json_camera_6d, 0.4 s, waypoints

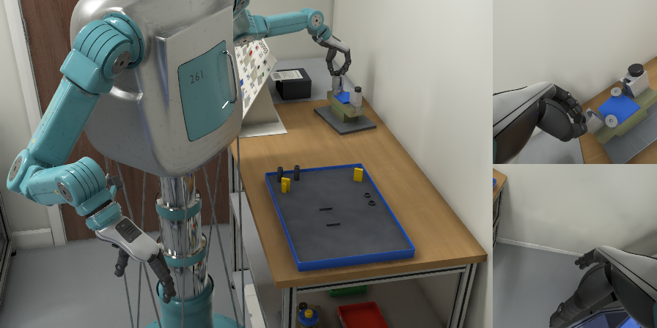R -189 217 1177, 1 85 52, 86 26 -44, 96, tips 15 -12 123, 21 106 124, 4 106 125. L 315 -323 2220, 1 86 52, -94 19 -30, 21, tips 16 -30 124, 24 -65 125, 6 -66 125. Base. Camera 1888, -1 -85 -52
{"right": {"position": [-0.189, 0.217, 1.177], "rotation": [0.510, -0.451, 0.733, 0.860, 0.258, -0.440], "gripper": 0.096, "thumb": [0.015, -0.012, 0.123], "index": [0.021, 0.106, 0.124], "middle": [0.004, 0.106, 0.125]}, "left": {"position": [0.315, -0.323, 2.220], "rotation": [0.354, 0.482, -0.801, -0.935, 0.189, -0.299], "gripper": 0.021, "thumb": [0.016, -0.030, 0.124], "index": [0.024, -0.065, 0.125], "middle": [0.006, -0.066, 0.125]}, "base": [0.000, 0.000, 0.000]}

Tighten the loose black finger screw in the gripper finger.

{"right": {"position": [-0.188, 0.217, 1.176], "rotation": [0.510, -0.451, 0.733, 0.860, 0.258, -0.439], "gripper": 0.096, "thumb": [0.015, -0.012, 0.123], "index": [0.021, 0.106, 0.124], "middle": [0.004, 0.106, 0.125]}, "left": {"position": [0.317, -0.322, 2.220], "rotation": [0.933, 0.176, -0.314, -0.360, 0.483, -0.798], "gripper": 0.025, "thumb": [0.015, -0.027, 0.124], "index": [0.024, -0.067, 0.125], "middle": [0.006, -0.067, 0.125]}, "base": [0.000, 0.000, 0.000]}
